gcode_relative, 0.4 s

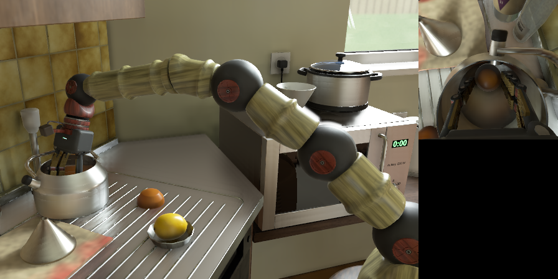R 815 178 32, 3 36 -93, 100 -9 -1, 67. Camera 53 769 505, 46 -82 -34, -87 -49 0

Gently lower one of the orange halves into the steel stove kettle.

G91 G1 X0.0 Y-0.1 Z0.0 A-0.1 B-0.2 C0.0 S82.4
